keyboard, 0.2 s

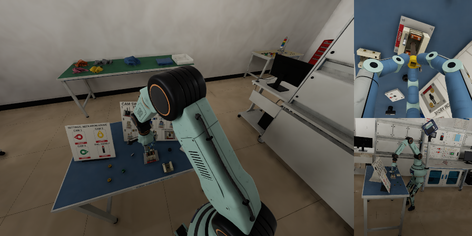R -177 631 417, -2 100 0, -6 0 100, 13, tips 0 -15 147, 13 7 146, -12 7 146. Base. Camera 748, 0 68 74, 100 0 0

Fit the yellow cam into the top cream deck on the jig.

> f25 x13
